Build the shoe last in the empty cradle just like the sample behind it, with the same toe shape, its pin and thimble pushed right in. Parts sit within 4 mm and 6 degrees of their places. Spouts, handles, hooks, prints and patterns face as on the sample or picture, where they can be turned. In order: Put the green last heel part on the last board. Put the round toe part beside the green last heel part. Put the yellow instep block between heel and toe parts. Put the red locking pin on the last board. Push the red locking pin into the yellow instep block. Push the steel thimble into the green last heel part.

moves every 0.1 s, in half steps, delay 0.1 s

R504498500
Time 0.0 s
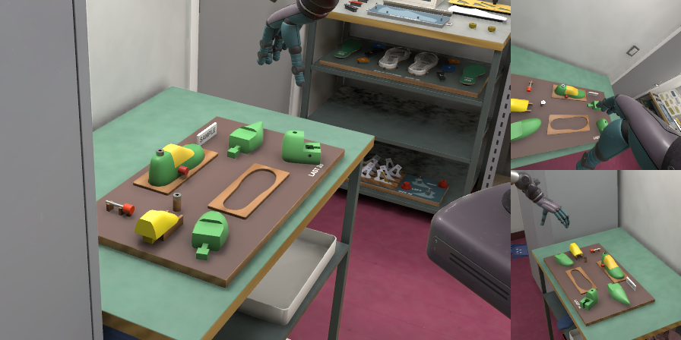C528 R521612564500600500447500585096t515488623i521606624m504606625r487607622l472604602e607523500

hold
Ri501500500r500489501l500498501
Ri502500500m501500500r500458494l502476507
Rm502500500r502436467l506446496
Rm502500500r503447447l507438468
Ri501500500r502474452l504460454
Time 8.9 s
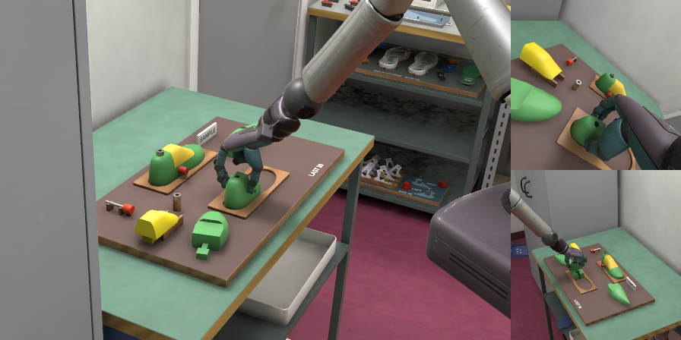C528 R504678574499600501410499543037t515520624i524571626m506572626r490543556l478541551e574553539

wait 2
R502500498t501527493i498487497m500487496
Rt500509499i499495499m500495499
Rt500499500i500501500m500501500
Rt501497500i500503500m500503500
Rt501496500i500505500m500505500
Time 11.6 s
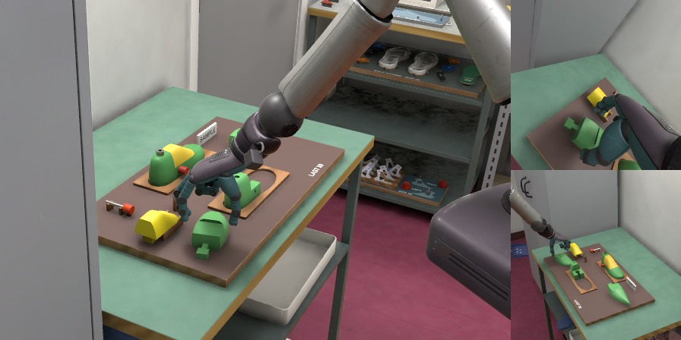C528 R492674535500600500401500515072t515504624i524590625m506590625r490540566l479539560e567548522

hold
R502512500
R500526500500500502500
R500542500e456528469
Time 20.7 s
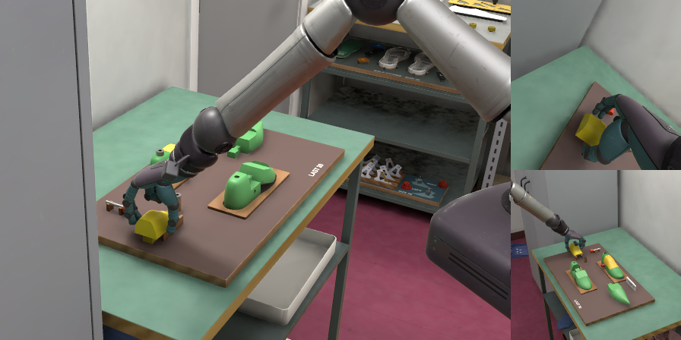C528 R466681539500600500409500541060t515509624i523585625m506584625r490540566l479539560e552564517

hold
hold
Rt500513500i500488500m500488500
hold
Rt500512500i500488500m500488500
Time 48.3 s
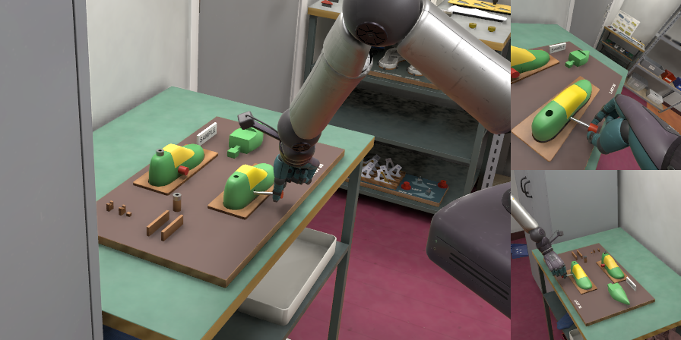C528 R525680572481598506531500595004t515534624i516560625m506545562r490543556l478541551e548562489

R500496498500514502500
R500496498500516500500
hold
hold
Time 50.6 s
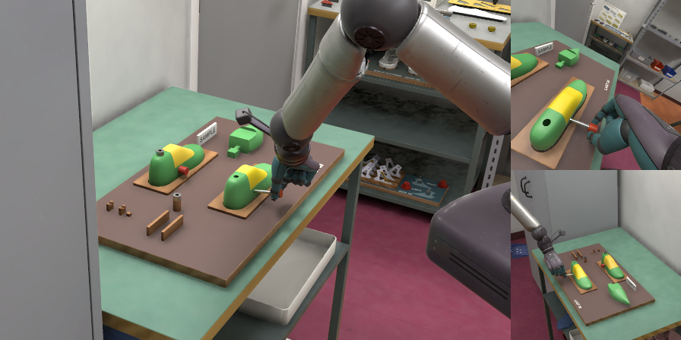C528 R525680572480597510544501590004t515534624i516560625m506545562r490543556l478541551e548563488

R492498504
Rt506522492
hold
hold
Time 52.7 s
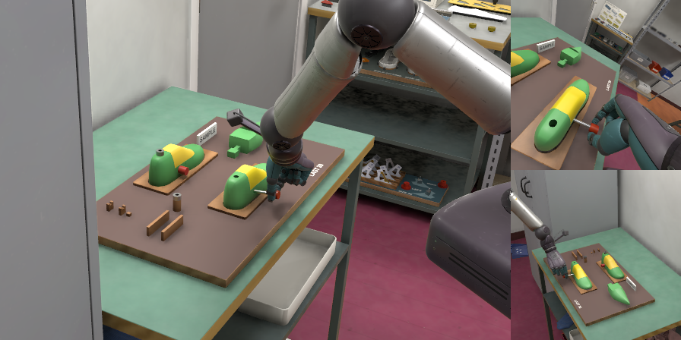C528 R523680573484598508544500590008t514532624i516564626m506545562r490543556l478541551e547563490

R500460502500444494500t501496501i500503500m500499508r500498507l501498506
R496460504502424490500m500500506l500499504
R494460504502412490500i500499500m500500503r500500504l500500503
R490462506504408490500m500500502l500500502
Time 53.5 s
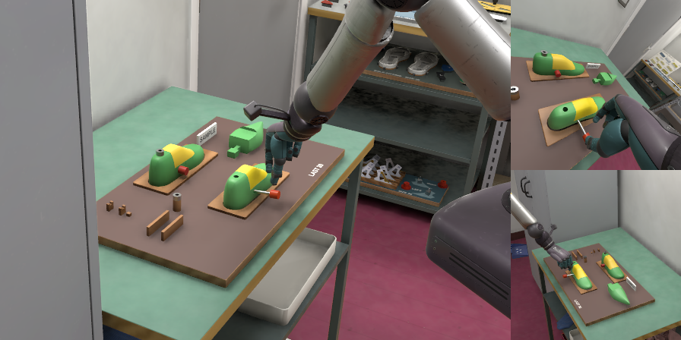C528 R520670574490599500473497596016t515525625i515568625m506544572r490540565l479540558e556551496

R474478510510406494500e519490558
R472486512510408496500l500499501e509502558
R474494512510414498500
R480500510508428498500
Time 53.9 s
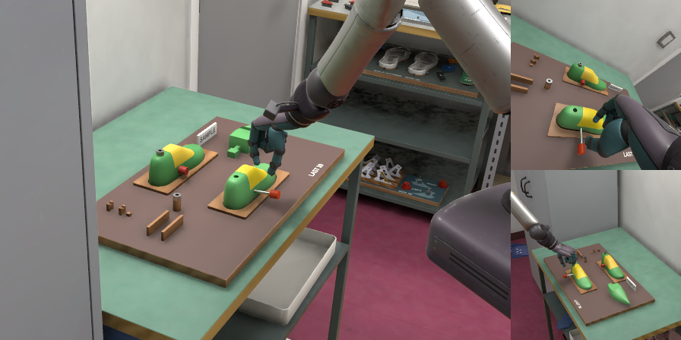C528 R516666576494600501430495571016t515525625i515568625m507544574r490540566l478540559e560549504

R488506506506446500500l501500500
R496506502504466500500
hold
hold
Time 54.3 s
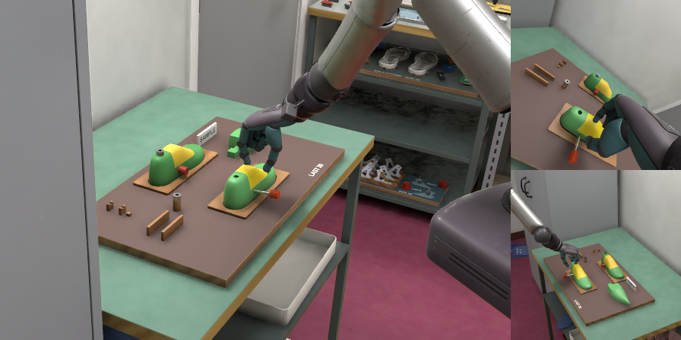C528 R513667577494600503411493544016t515525625i515568625m506544574r490540566l479539560e559551510

hold
hold
hold
Rt500493501i499510501m499501505r500500501
Rt498473501i500529498m498512524r499501515l500499505
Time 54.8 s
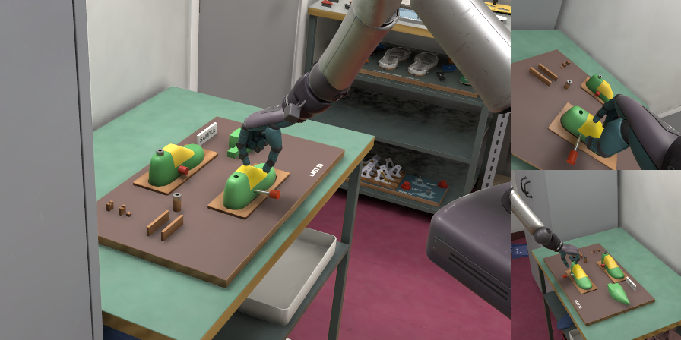C528 R513667577494600503409493541016t515525625i515568625m506544574r490540566l479539560e559552511

Rt499456494i500545491m497546540r497523541l499506529
Rt500449482i502550482m497577530r495564546l494539545
Rt500462481i505532486m497576510r496588523l491580524
Rt501479486i506518489m501548494r500570499l490580497
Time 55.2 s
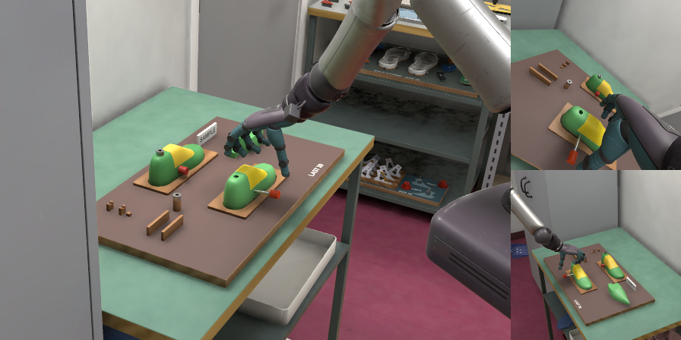C528 R513667577494600503409493541096t514478617i516618615m503599616r487576614l477556599e559552511

Ri504507495l494551479
Rt501498497r502510494l499516485
R502500500t501504503i500494505m501494505r501495505l503493506
R502510500498500498500t500512509i500488510m500488510r500490509l503489511
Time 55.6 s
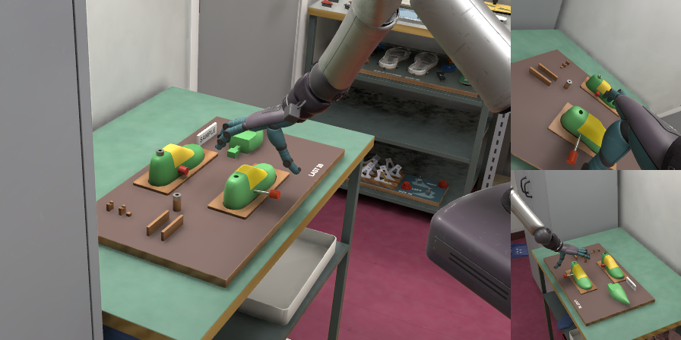C528 R513667577494600503409493541096t515464607i521630607m504630609r488629605l469623586e559552511

R502520502i500488510m500488510r500489509l502488511
R502530502498500496500t500510508i500488509m500487509r500488509l500495504
R502534502498500496500t500506504i500494504m500494504r500495504l500496503
R502536502498500496500t500504502i500493504m500494503r500494503
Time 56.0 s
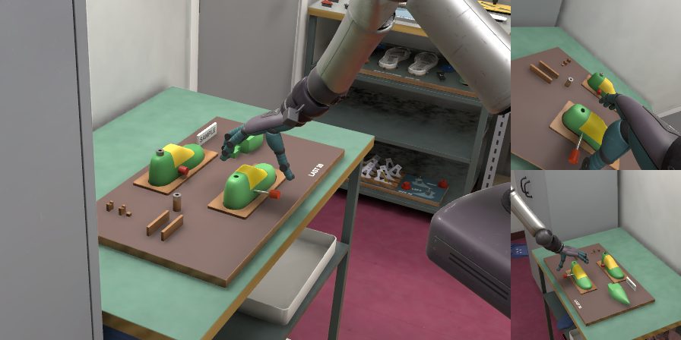C528 R513670577495600502409495542096t515476617i521616619m504615621r488616617l472609599e558553512

R502538502t500504502m500496502r500496502
R502538500t500505503
R502538500t500503501i500495502m500496501l500501499
R502536498t500496497i500499500m500500501
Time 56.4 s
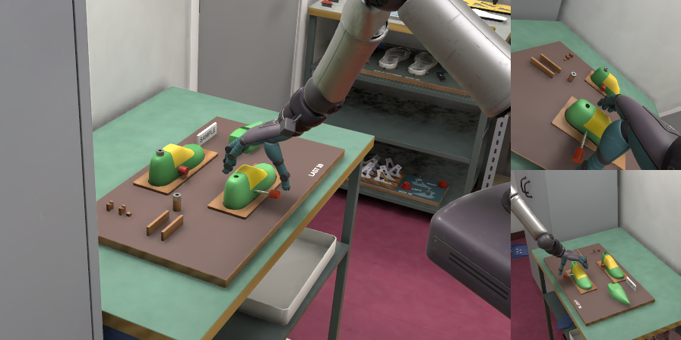C528 R513676578497600501409497542096t515482620i521610622m504610623r488611619l472608600e555557514

R502532500500500500500t500502500i500499500
R498522502t500501501i501502499m500501500l499504498
R494510504t502503502e490516502
Rt501501501l499503498e492512500
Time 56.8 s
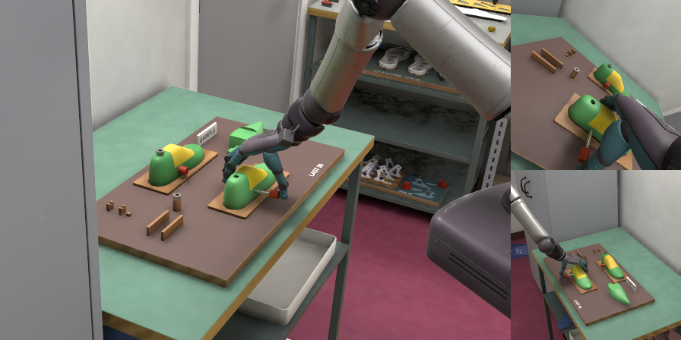C528 R513681578497600501409497541096t515483620i521609622m504610624r488611619l472608600e553561515

Rt499500500l500499500
Rt499500500l500499501
R500498500t499501500
hold
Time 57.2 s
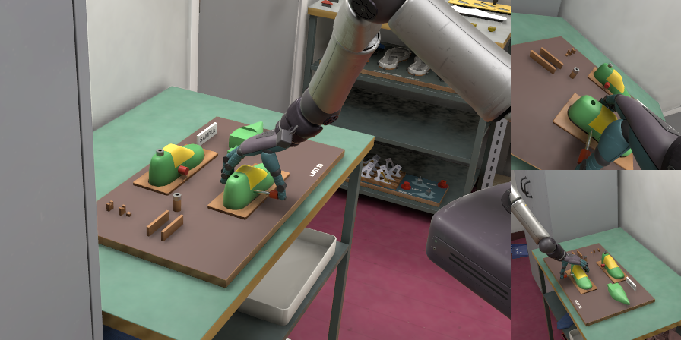C528 R512681578497600501409497542096t515483620i521610622m504610623r488611619l472609599e552562515

hold
Ri500486504m500486502
Rm499486502
Ri502486504m499487502
Ri503485502m499486500
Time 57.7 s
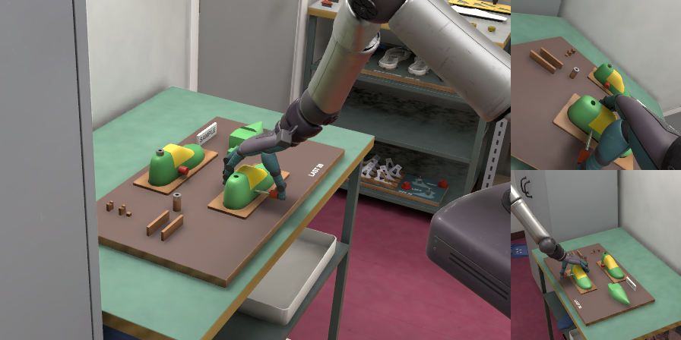C528 R512681578497600501409497542096t515483620i521600625m504600625r488611619l472608600e552562515

Ri505485502m498486500
Rt499502501i504485501m497486499
Ri504485501m497486499
Ri503485501m498486499
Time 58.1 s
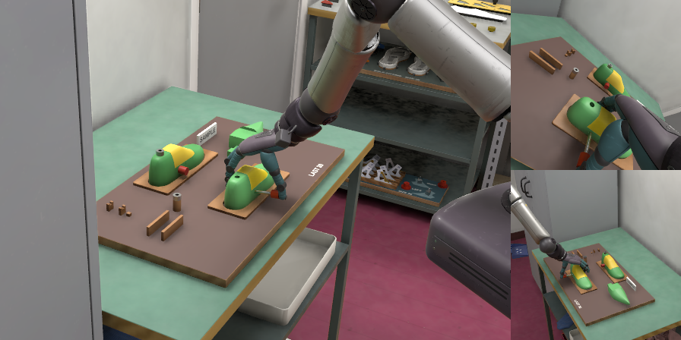C528 R511681578497600501409497542096t515479619i526592626m502593625r488611619l472608600e552562515

Ri502485501m498486499
Ri500486500
Rt499507502
hold
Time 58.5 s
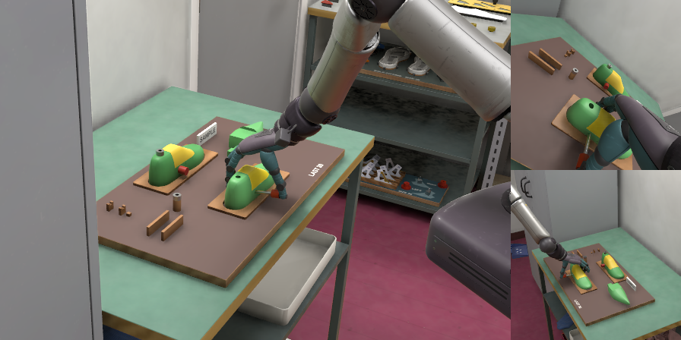C528 R511681578497600501409497542096t515478619i527591627m501591626r488611619l472608600e552562515

hold
R502504498502498504500m499488498
R500506498504498508500
R496506498504498510500t499507503
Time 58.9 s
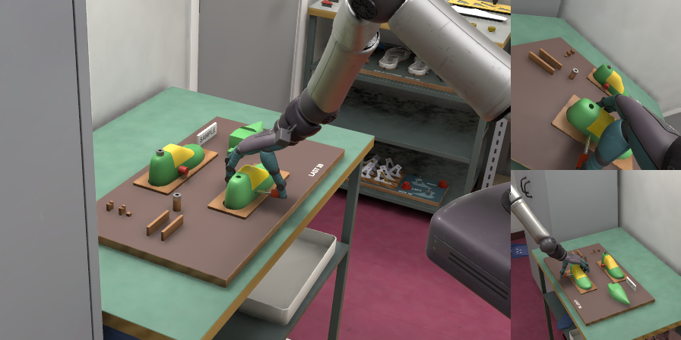C528 R511681578497600501409496541096t515478618i526590626m501591626r488611619l472608600e552562515

R494506498506500512500
R492504500t499508503i501489500m499490499
R490502502504500508500
R490500504
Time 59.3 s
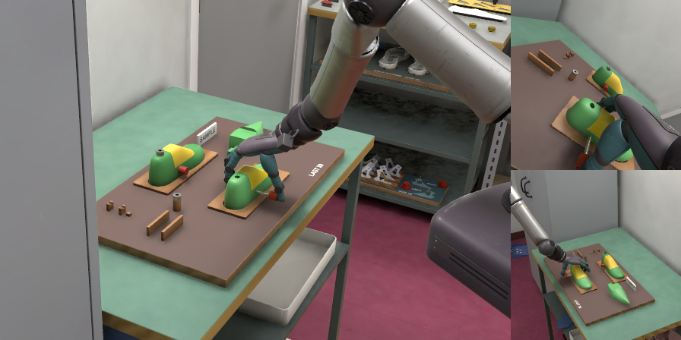C528 R510682578492600504409491541096t515478619i526588626m501588625r487611619l472608600e551564515

R490500504
R492498504i501491500
Ri501491500m500492499
Rt498507503
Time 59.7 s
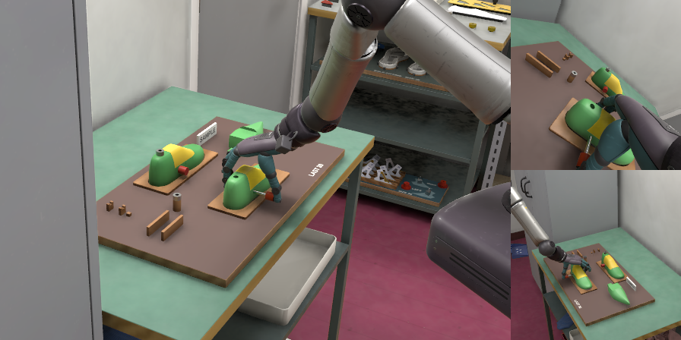C528 R509682579490599505409489541091t516479619i526584626m501585625r487611619l472608600e550565515

Rt498508503i501492500m499492499
Ri500492500
Ri500491499m499492498
Ri500491499m500491498
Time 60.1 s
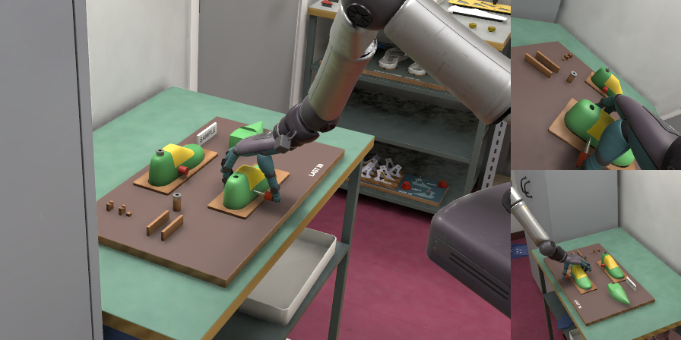C528 R508682579490599505409489541089t515479619i527582627m501583625r487611619l472608600e551565515

Ri500490499m500491498
Rt498508502m500491498
Ri500490499m500491498
R498498500500498500500i500490499m500490498
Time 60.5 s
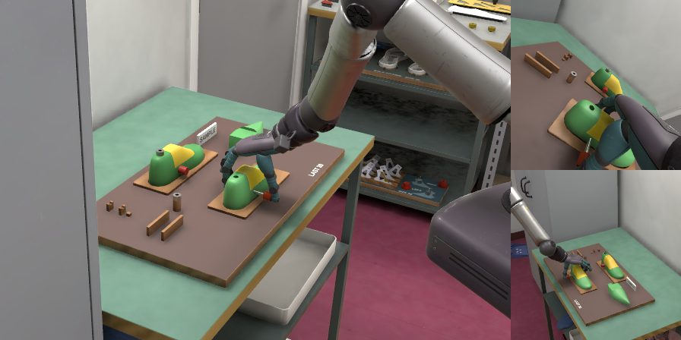C528 R508682579490599505409489541086t515481620i527581626m501581625r487611619l472608600e550565515

R496498502i500489499
R494498506t499506502
R492498506500500498500
R490498506t499507502m500492498
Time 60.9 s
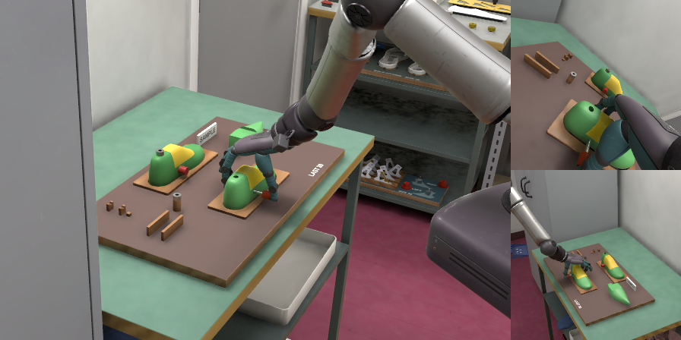C528 R507682580490599504409489540083t515480620i527578626m501578625r487611619l472608600e551565516

R488498506t499507502i500491499m500492498
R488500508500498500500t499506502
R488500508t498505502i499493499m500493498
R486500508i499493499m500494498
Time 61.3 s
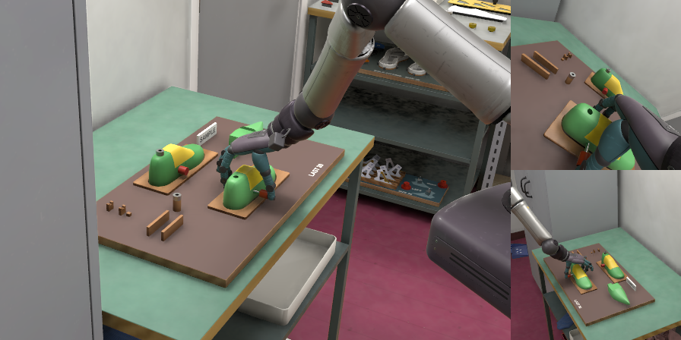C528 R506682580492600504409491540078t516480620i527572626m501573623r488611619l472608600e551565517

R486498508500500500500t498505501m500495498
R486498508t498505501i500494498m500495498
R484498508t498504501
R484498506t497503502i500495499m500496499
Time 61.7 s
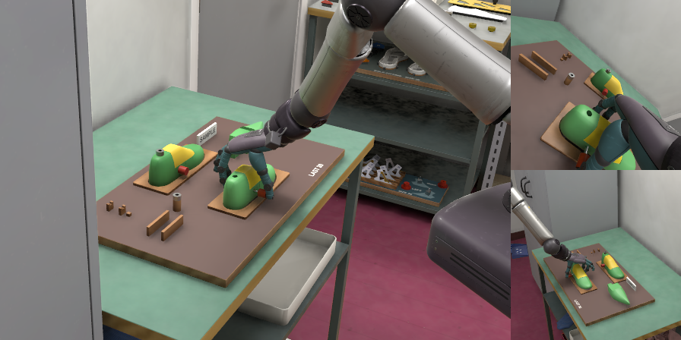C528 R505682581492600504409491540076t516477618i527567625m500568622r488611619l472608600e551566517

R484498506t500506502i500499500m501491496
R486498506t499509504i498491498
hold
Rm500497499
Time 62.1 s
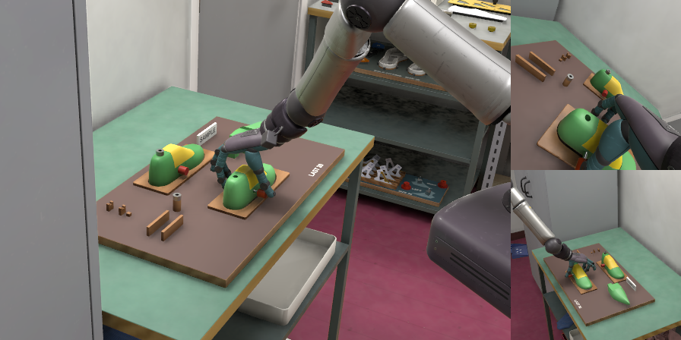C528 R503682582492600504409492540078t515468613i526561623m501561618r488611619l472608600e550566518

Ri499495498m501496498
Rt499510504i498492496m501493496
Rt498508503i498489495m502491495
Ri497489495
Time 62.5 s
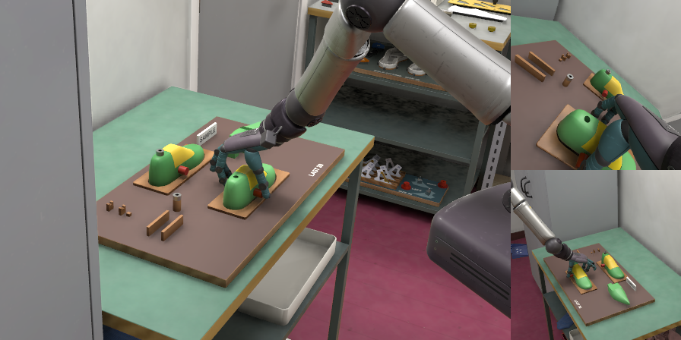C528 R503682582492600503409492540067t516477618i525558622m501558617r488611619l472608600e550566518

Rm502493496
Ri497491496m502493496
R498496502500498502500i497490495m502492495
R494496502m503492495
R490496504t497507503i497490495m503492495
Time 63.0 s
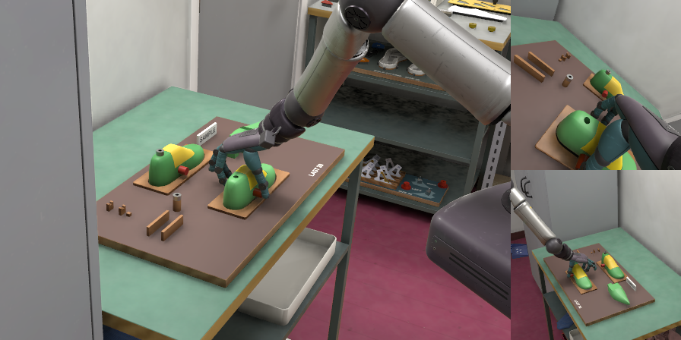C528 R502683582492600503409492540065t516476618i526555621m501556616r488611619l472608600e550567518

R488496504t497508503
R488496506
Rm501494496
Rt497511504
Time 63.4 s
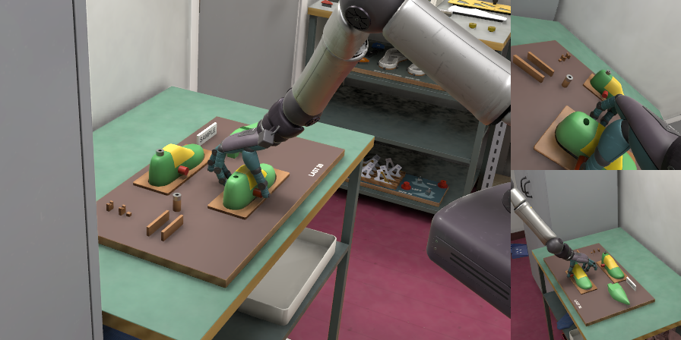C528 R502683582493600503409492540066t516473616i526553620m503554615r488611619l472608600e550567518

hold
Ri497492496m501494497
Rt496511505
hold
R496494502t496512505m502494496
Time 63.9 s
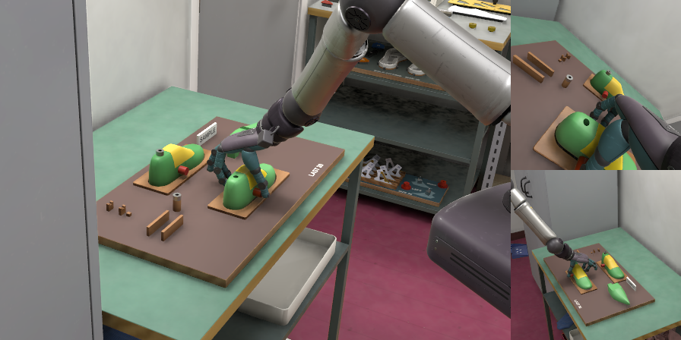C528 R501683582493600503409492540066t516471616i526552620m502552615r488611619l472608600e550567519

R502496500
R506496498
R510496498i497492495m502494496
R510498498i496491495
R510498500
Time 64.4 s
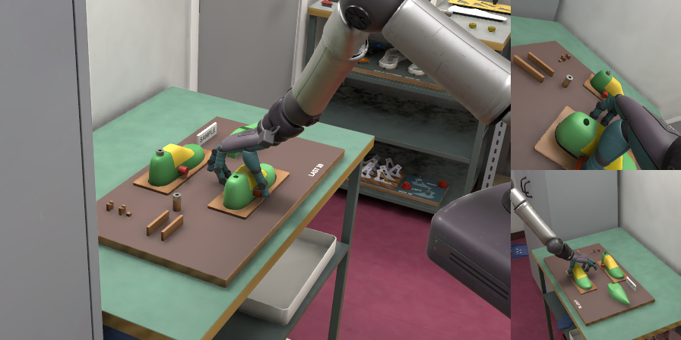C528 R502683582492600503409492540065t516474617i527553620m502554616r488611619l472608600e550567518

R508498500m502492496
Rm502492495
Rt497509503i495489494
hold
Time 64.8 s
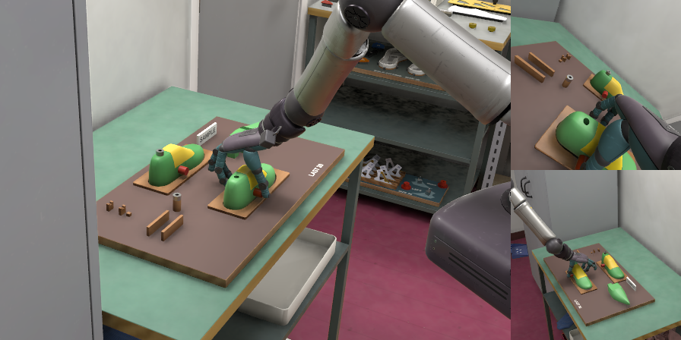C528 R502682582492600503408491539065t516475617i527553620m502555616r488611619l472608600e551566518

hold
hold
R506498498t499504502i497495498m501496498
R508498498t500499500i499500500m500499500
Rt500498498i501502500m500502500r500502499l500502498
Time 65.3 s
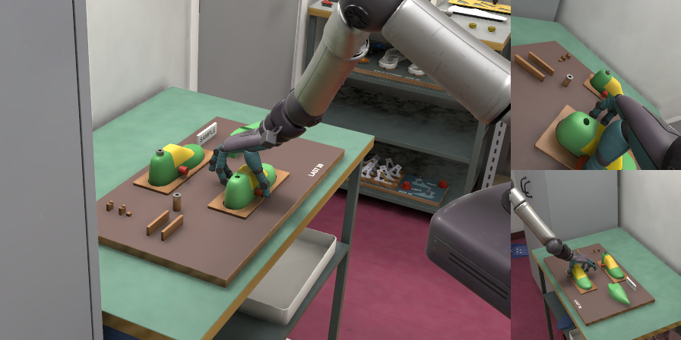C528 R502682582492600503409491539064t516475617i527553620m502555616r488611619l472608600e551566518

R508496496t500496497i502503500m499504500r500505497l500504497
R506480496500498500500t500494494i504517502m498519504r500510493l500507494
R500460494t498489488i502543505m496548507r500518486l498515485e510476488
R486430488500496500500t499493492i495565492m498557500e520458478
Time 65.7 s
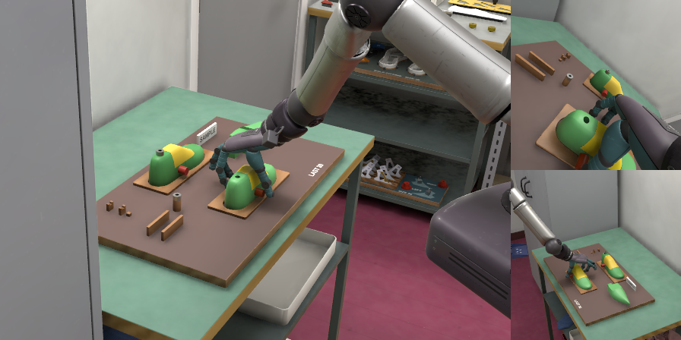C528 R503682582492600503409491539075t516470614i530559622m501561617r488616617l472611598e551566518

R470412480500496498500i492546491m503538497l498510490e524448468
R442408465500494498500i494520492m505517495l499504496e521452458
R421418451498494498500i495503497m502507497l500501499e511466452
R399444437498492498500t500503502m502506498r500496503l501497503
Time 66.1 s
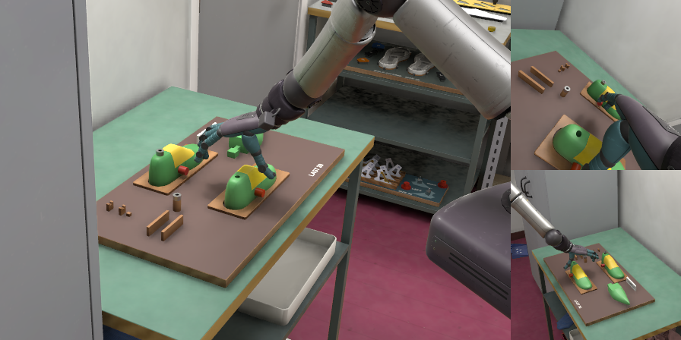C528 R500671580492600503408492537096t515463606i525617617m501613619r487631605l470623586e554559514

R391474432498492496500t500505505i497501499m502504499r500493506l502495506
R397512435t500508507r500493506l501494506
R411544443500494498500t500508507i499501500r500493506l501496504
R437558459500494498500t500508505r500494504
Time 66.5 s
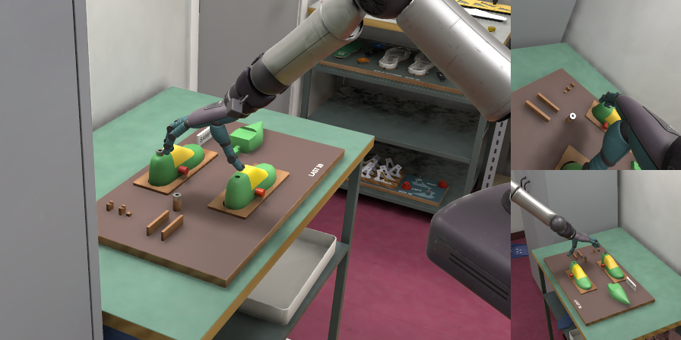C528 R482666569494600502406494533096t515469611i522618616m504619618r488624610l472617592e551561506

R462558475t500505503r500496503
R484540488
hold
hold
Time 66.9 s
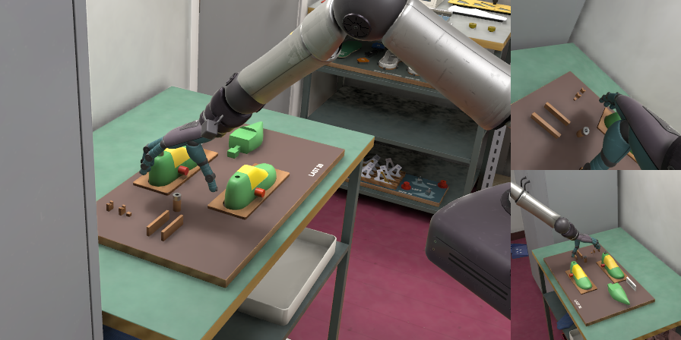C528 R475674565495600502405495531096t515475615i521619616m504619618r488619614l472616593e547566506

R502500498
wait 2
Ri499499501m500499500
Rt502502502i498496503m500483503r500491503l500498501
Rt501506505i496492506m500447492r500457502l500483510
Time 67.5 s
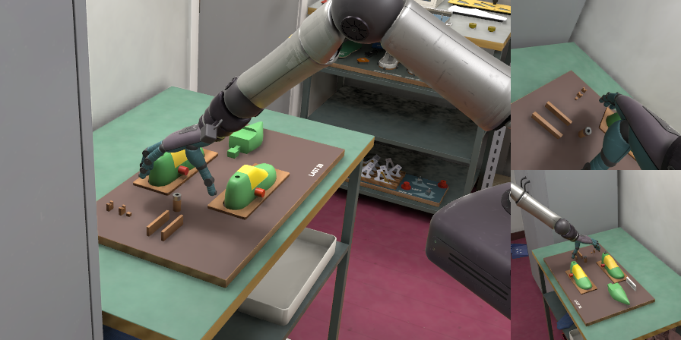C528 R475675565495600502405495531096t515476616i521619616m504619618r488619614l472616593e547567507

Rt500510506i495489506m501432471r501427478l504443508
Rt501511506i496490505m502445456r502433453l507427481
Rt500507503m502474468r502463455l506444459
Rt499504502m501493485l504476461
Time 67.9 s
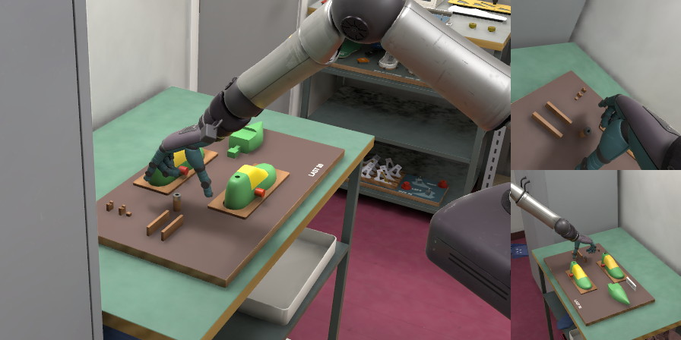C528 R475675565495600502405495531081t516484621i516608623m505551593r489549596l475562602e547567507

Rt499501500m501498493r501499490l501498479
Rr500500495l500500493
R502502500t500513502i500489502r500500496l500500496
R502506498t500515502m500500499
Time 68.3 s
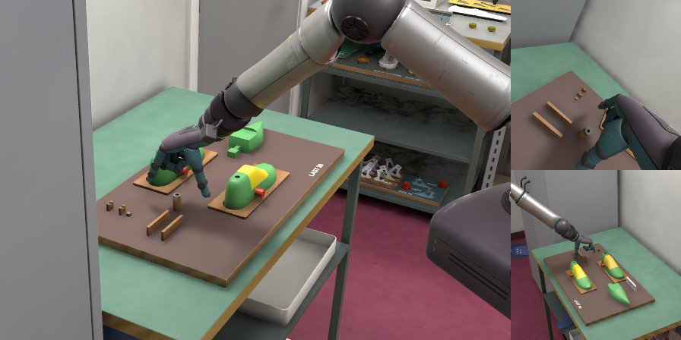C528 R475675565495600502405495531072t515488623i515605624m507543575r490540567l478539561e547567507

R502510498t500514501i500488501
R502512498i500489500
R502514500i500490500
R502514500t500502498i500489500
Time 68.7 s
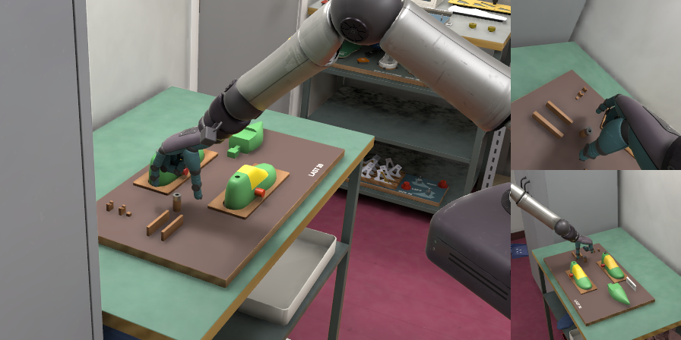C528 R475676565495600502405495531048t515504626i515591626m506543574r490540566l479539560e547568507

R502516500t500510500i500489500
R502514500t500512500i500489500
R502512500t500511500i500488500
Rt500510500i500494500
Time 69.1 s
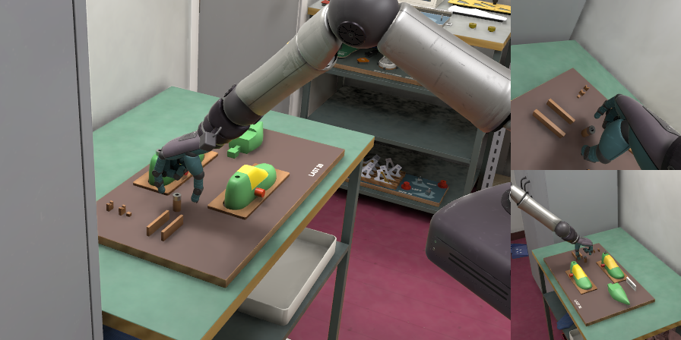C528 R475679565495600502405495531034t515511625i515577626m506543574r490540566l479539560e546569508

Rt500509500i500494500
Rt500505500i500498500
Rt500505499i500489498m500500499r500500499l500500499
Rt500503500i500499500m499500500r500501500l501500500
